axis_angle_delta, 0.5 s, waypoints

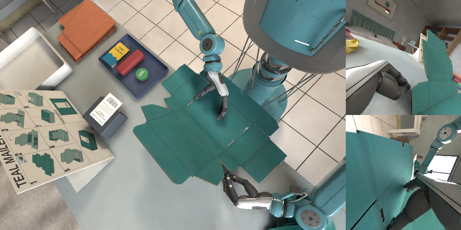R 432 -52 813, 76 4 -65, -1 100 5, 96, tips 15 -14 122, 21 108 123, 4 107 125. L 572 168 824, -16 -91 -38, -98 17 0, 0, tips 10 -46 120, 21 -46 124, 3 -51 126. Base. Camera 621 91 1463, -10 -32 -94, -71 69 -15

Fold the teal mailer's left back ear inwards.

right position: -0.5 0.1 -1.7; rotation: -0.03 0.98 0.18 1.9; gripper: 9.1; thumb: 2.1 2.5 0.4; index: 0.9 -1.3 0.4; middle: 0.0 0.0 0.0
left position: -1.4 -1.3 0.3; rotation: 0.25 -0.02 -0.97 4.0; thumb: 0.1 0.5 0.1; index: 0.3 -0.4 0.2; middle: 0.1 0.0 -0.1
base: 0.0 0.0 0.0
